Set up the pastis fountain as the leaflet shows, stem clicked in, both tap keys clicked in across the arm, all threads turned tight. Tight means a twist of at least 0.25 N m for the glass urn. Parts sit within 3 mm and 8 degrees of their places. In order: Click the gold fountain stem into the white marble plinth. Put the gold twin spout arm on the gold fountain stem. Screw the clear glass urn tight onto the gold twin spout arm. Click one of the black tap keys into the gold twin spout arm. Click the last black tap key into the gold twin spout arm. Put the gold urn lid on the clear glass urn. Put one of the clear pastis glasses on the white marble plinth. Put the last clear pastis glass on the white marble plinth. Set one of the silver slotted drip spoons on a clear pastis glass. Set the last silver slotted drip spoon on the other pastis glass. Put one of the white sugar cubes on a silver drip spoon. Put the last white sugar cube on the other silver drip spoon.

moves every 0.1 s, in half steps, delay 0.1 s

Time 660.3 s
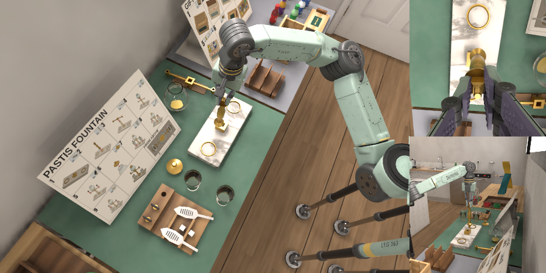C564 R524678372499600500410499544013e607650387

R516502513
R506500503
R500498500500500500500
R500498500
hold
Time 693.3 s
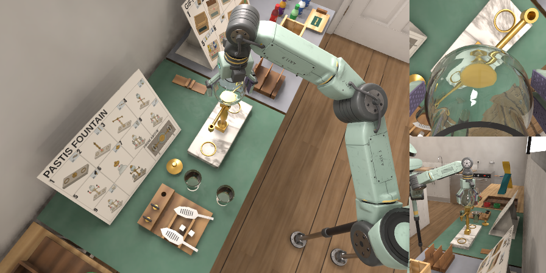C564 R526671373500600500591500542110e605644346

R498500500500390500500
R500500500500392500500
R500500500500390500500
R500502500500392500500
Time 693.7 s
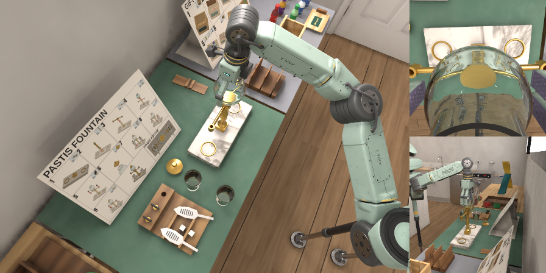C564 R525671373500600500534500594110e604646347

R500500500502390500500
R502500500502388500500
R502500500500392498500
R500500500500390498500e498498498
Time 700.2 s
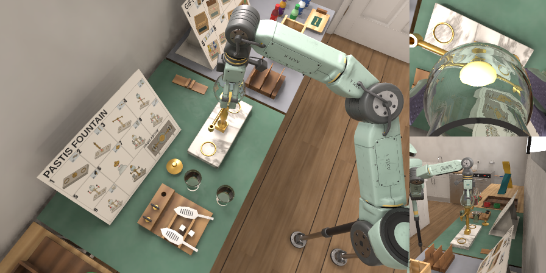C564 R526671373500600500492500400098e606633340

R500496500500500500512
hold
hold
hold
R500502500
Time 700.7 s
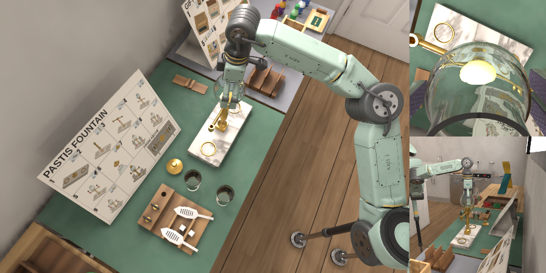C564 R525670373500600500492500400110e606633340

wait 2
R500502500
R500502500500476500500
R500502500500434500500
R500500500500404500500
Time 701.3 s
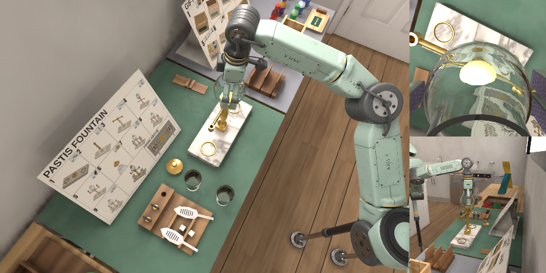C564 R525671373500600500504500400110e606634341

R500500500500390500500
R500500500500392500500
R500500500500390500500
R500500500500392500500
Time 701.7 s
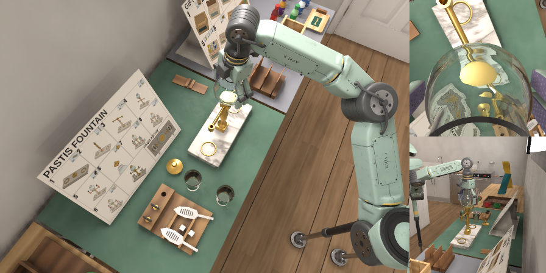C564 R525671373500600500572500431110e606638343

R500500500500390500500
R500500500502390500500
R500500500502392500500
R500500500500390498500
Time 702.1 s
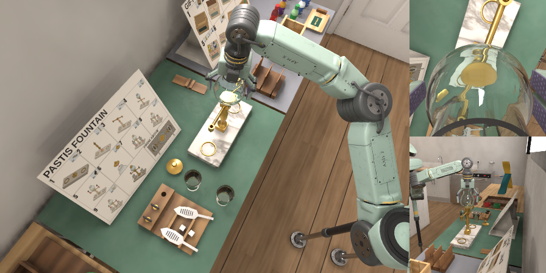C564 R526671373500600500600500503110e606641345

R498500500500390498500
R498502500500390500500
R500500500500388500500
R500500500500392500500
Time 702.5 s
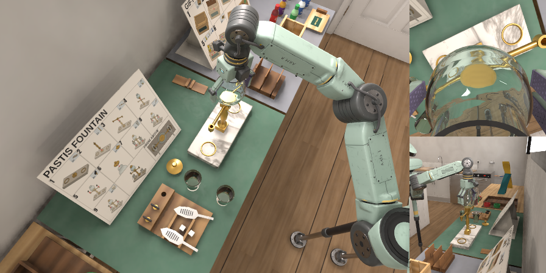C564 R525671373500600500567500574110e604644346

R500500500500392500500
R500500500500390500500
R500500500500390500500
R500500500500390498500
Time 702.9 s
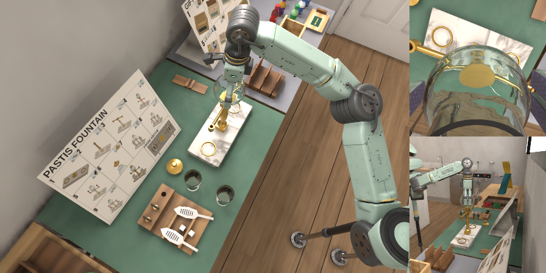C564 R525671373500600500494500600110e604647347

R500500500500392498500
R500500500500392500500
R500500500500390500500
R500500500500392500500
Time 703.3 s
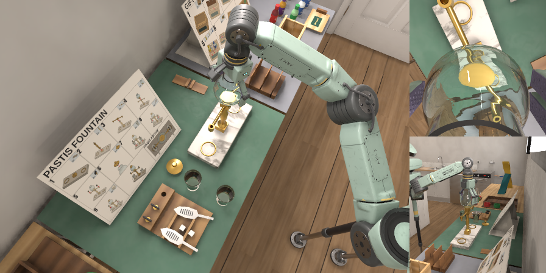C564 R525671373500600500425500566110e603649348

R500500500500390500500
R500500500500390500500
R500500500500392498500e498498498
R500502500500390498500
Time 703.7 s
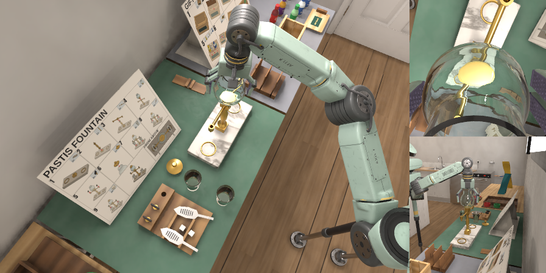C564 R525671373500600500400500493110e602650348

R500500500500392500500
R500500500500390500500e502498500
R500500500500390500500
R500500500500416500500
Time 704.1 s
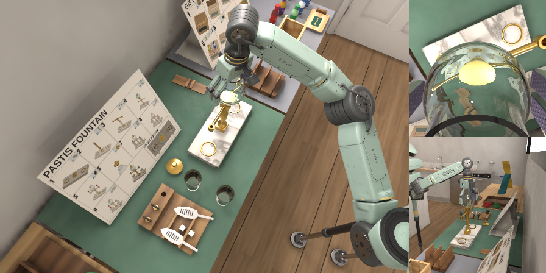C564 R525671373500600500435500424110e602650348

R500500500500454500500
hold
hold
R500500500500502500460
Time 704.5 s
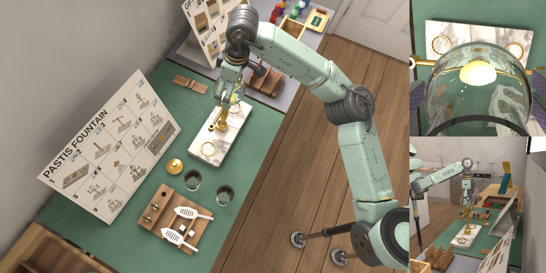C564 R526671373500600500460500408110e602650348

R500500500500502500460
R500500500500500500460
R500500500500500500460
R500500500500500500460
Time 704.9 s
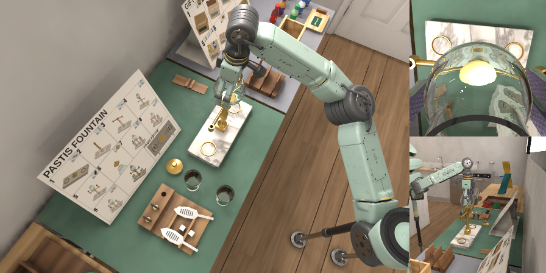C564 R526671373500600500459500409097e602650348

R500500500500500500490
R500500500500500500490
R500500500500500500490
R500500500500524500500
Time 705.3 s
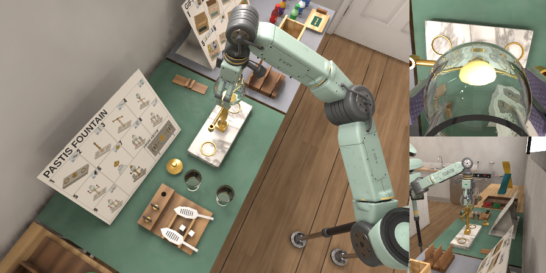C564 R526671373500600500459500409096e602650348

R500500500500566500500
R500500500500598500500
R500500500500608500500
R500500500500610500500
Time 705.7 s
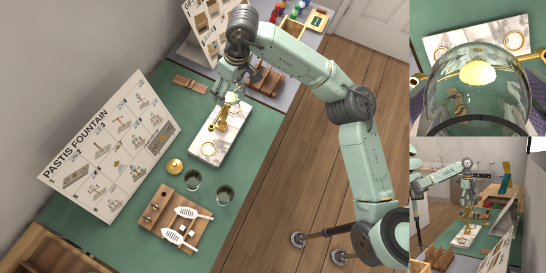C564 R526671373500600500420500440096e603649348

R500500500500610500500
R498500500500608500500e508482491
R498500500502608500500
R498500498502608500500
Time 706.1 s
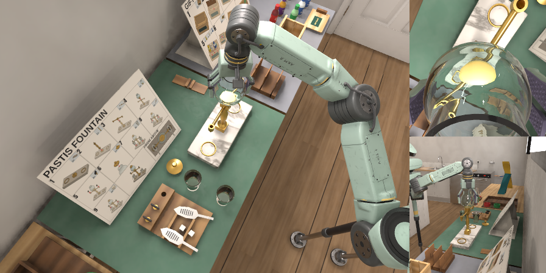C564 R526671373500600500401500515096e604645346

R498500500500606500500
R496500499500608502500
R496500499500610500500
R496500499500608500500
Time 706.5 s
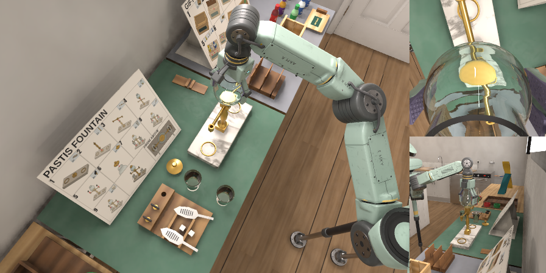C564 R526671373500600500441500581096e605643345

R496500499502610500500
R496500499502608500500
R496500499502608500500
R496500501502608500500
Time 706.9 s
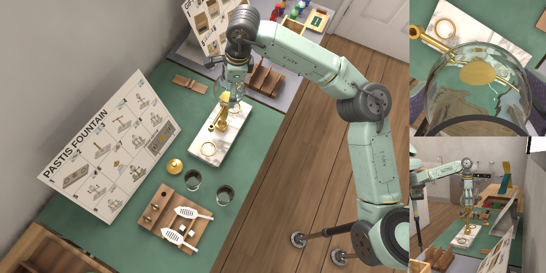C564 R526671373500600500516500599096e606640344

R496500501500610500500
R496500501500610500500
R496500501502608500500e498496498
R496500501502610500500
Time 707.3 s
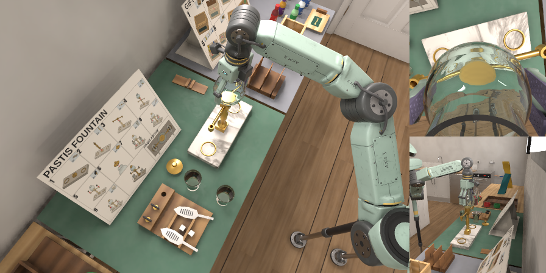C564 R526671373500600500581500558096e606637343

R497500504500612500500e496498497
R497500504500608500500e495506503
R497500504500610500500
R497500504500610500500
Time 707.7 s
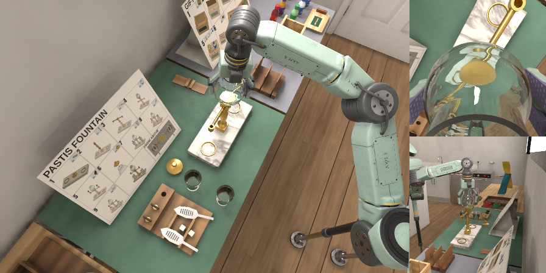C564 R526671373500600500598500483096e606637343

R498500502500610500500e498504502
R497498504500610500500
R500498502500610500500
R500498502500612500500
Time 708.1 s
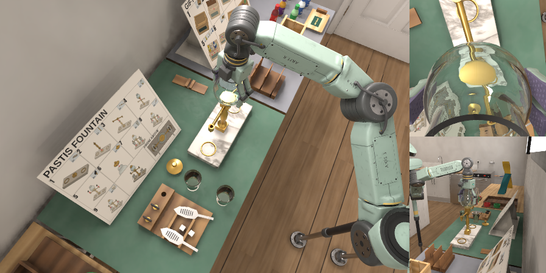C564 R525671373500600500556500417096e606636342

R500498502500608500500
R500498502500586500500
R500498502500542500500
hold
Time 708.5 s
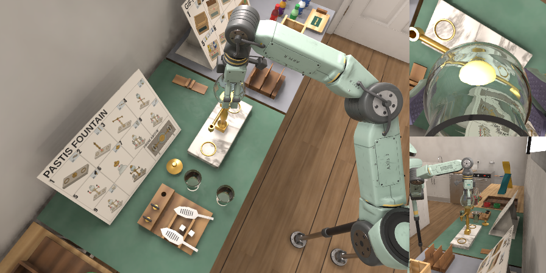C564 R525671373500600500492500400096e606633340

hold
R500498500500498500514
hold
hold
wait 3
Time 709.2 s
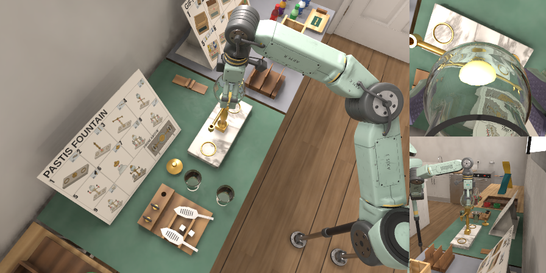C564 R525671373500600500491500400097e606633340

hold
hold
hold
hold
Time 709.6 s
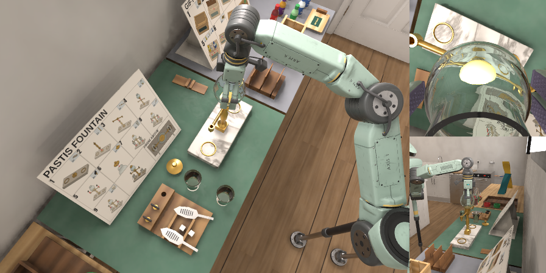C564 R525671373500600500491500400110e606633340

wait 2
R500500500500494500500
R500500500500456500500
R500500500500416500500
R500502500500396500500
R500500500500390500500
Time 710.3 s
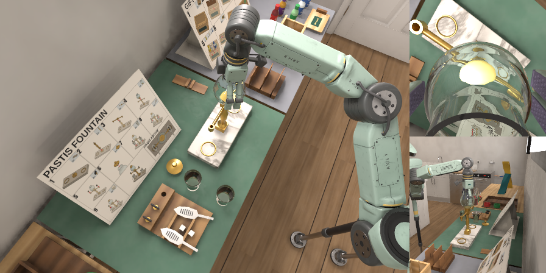C564 R525671373500600500531500405110e606636342

R500500500500390500500
R500500500500390500500
R500500500500392500500
R500500500500390500500
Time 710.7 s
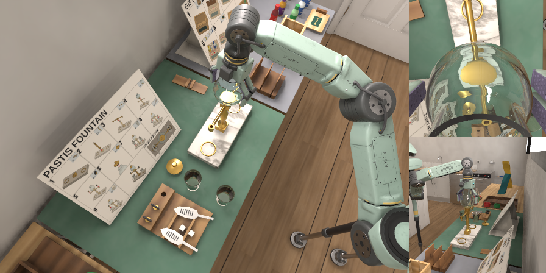C564 R526671373500600500589500455110e606639344

R500500500500390500500
R500500500500390500500
R498500500502392500500
R500500500500392500500
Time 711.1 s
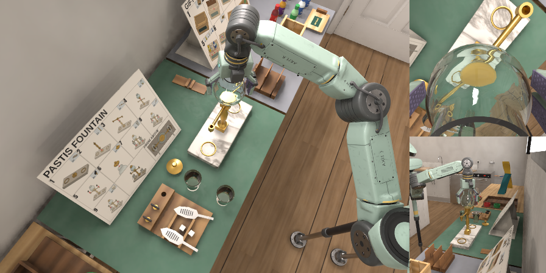C564 R526671373500600500595500532110e605642345

R500500500500390500500
R500500500500392500500
R498500500500390500500
R500500500500390498500
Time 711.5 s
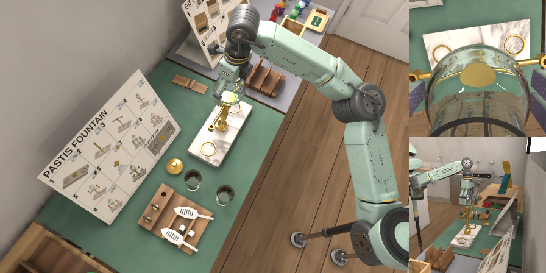C564 R525671373500600500543500590110e604645346

R500500500500392500500
R500502500500390500500
R500500500500390500500
R500500500500388500500
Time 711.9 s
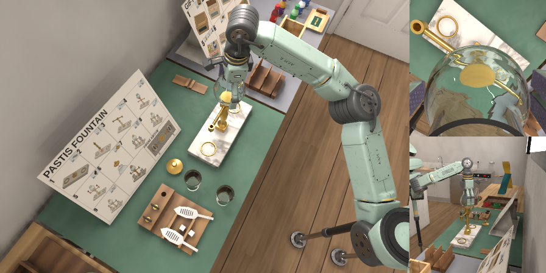C564 R525671373500600500466500594110e603647347

R500500500500392500500
R500500500502392500500
R500500500500392500500
R500500500500392498500
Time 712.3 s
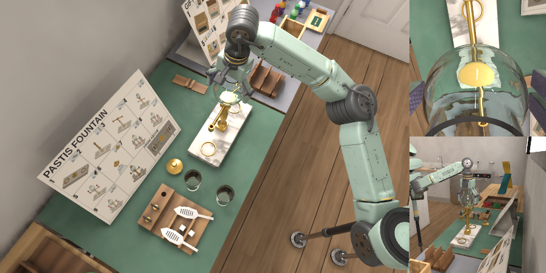C564 R525671373500600500409500542110e603649348

R500500500500390500500e498500500
R500500500500390500500
R502500500500392500500
R500500500500390500500e502496498
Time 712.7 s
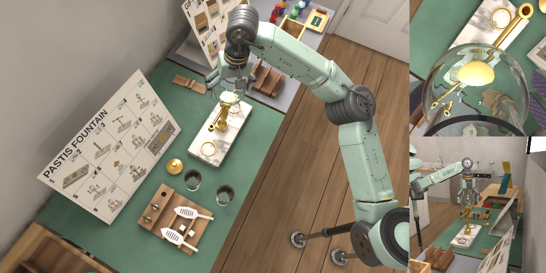C564 R526671373500600500407500464110e602650348

R498500500500392500500
R500500500502396500500
R500500500502434500500
hold
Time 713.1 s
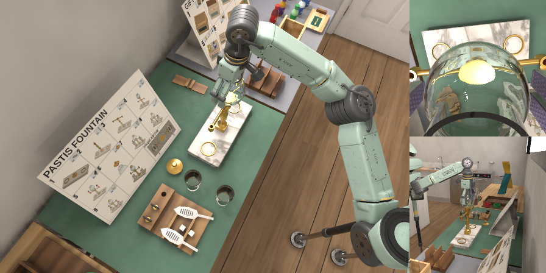C564 R525671373500600500456500410110e603650348

hold
R500500500500500500460
R500500500500500500460
R500500500500500500460
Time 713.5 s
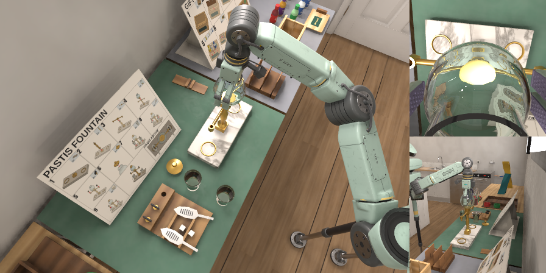C564 R525671373500600500460500408107e603650348

R500500500500502500460
R500500500498500500490
R500500500500500500490
R500500498500500500490
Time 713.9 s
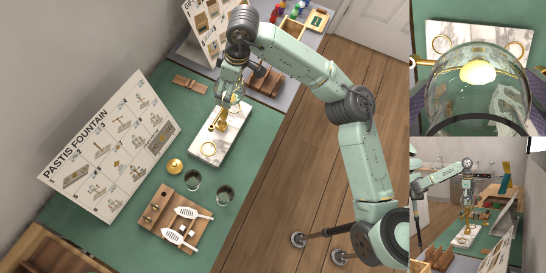C564 R525671373500600500460500408098e602650348

hold
R500500500500508500500
R500500500500544500500
R500500500500584500500
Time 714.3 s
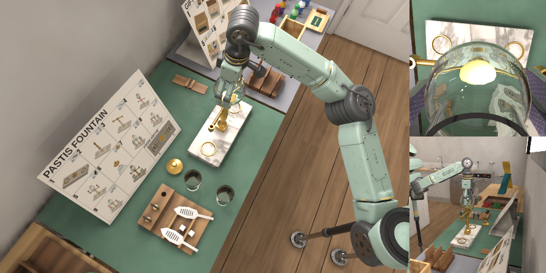C564 R525671373500600500455500411098e603650348

R500500500500606500500
R500500498500608500500
R498500498500608500500
R498500498500608502500
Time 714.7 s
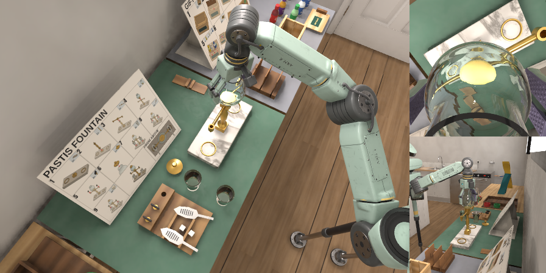C564 R526671373500600500406500465098e603648347

R498500498500610502500
R498500498500608502500e507482493
R496500497500610502500
R496500497500610502500
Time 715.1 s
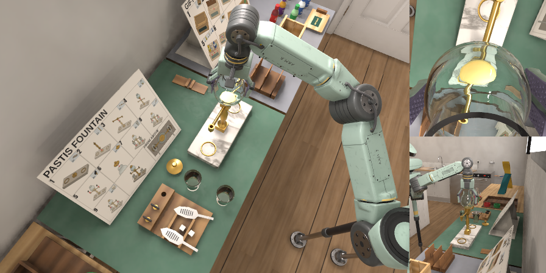C564 R526671373500600500410501543098e604645346

R496500497502608500500
R496500499502610500500
R496500499502606500500
R494500499502608502500
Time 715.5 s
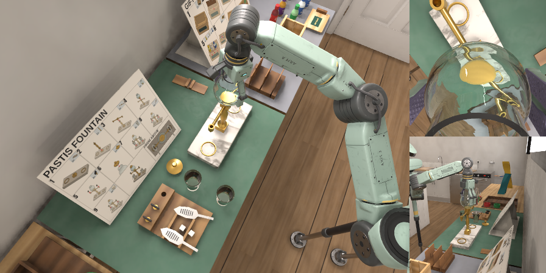C564 R526671373501600500467501594098e605642345

R494500499502610502500
R494500499502610500500
R496500501502608500500
R496500501502608500500
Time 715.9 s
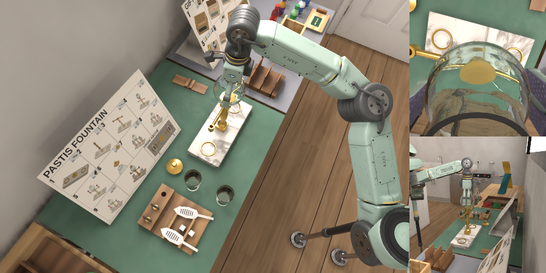C564 R526671373500600499544501590098e606639343

R496500501502612500500e501492496
R496500501502608500500e498500502
R496500501502610500500
R497500504502608500500e496498499
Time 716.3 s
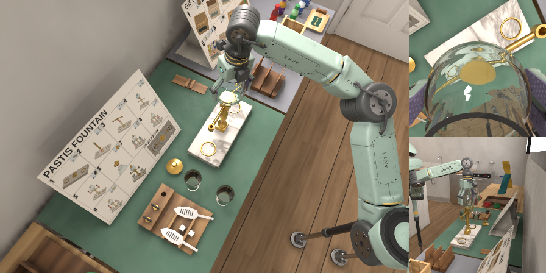C564 R526671373500600499595500532098e606638343

R497500504500610498500
R497500504500610500500e494496497
R498500502500610500500e496500501
R498500502500610498500e496504501
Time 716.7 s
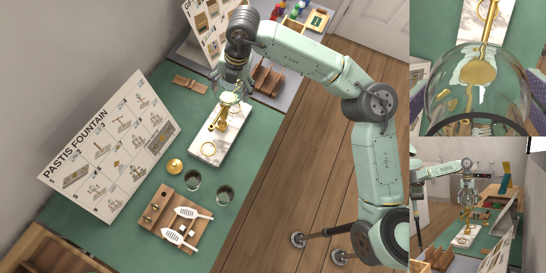C564 R526671373500600500589500455098e606637343

R500500502500610500500
R500500502500608500500
R500500502500610500500
R500500502500600500500
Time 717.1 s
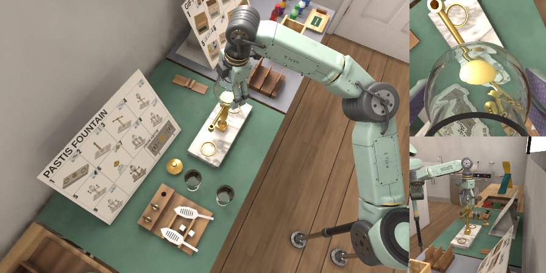C564 R525671373500600500530500405098e606635341

R500498500500566500500
hold
hold
hold
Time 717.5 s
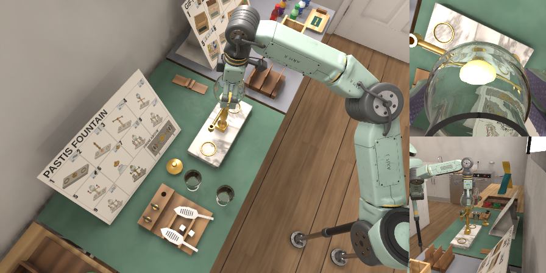C564 R525671373500600500491500400098e606633340

R500498500500500500512
hold
hold
hold
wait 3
